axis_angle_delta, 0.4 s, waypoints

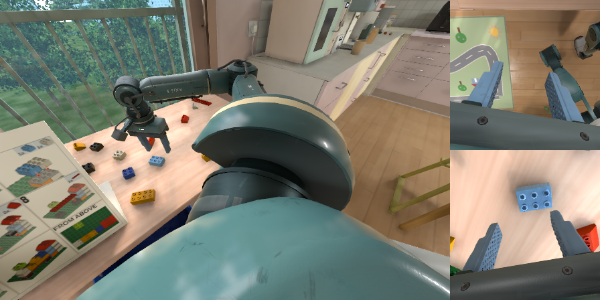R 405 -361 67, -1 -5 -100, 98 19 -1, 62. L 392 186 221, 0 0 -100, -66 -75 0, 54. Base. Head -71 45. Camera 56 -77 439, 23 -67 -71, -95 -32 0

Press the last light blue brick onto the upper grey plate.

right position: 1.4 1.6 -1.6; rotation: 0.68 0.00 -0.73 4.1
left position: 0.0 0.0 0.0
base: 0.0 0.0 0.0
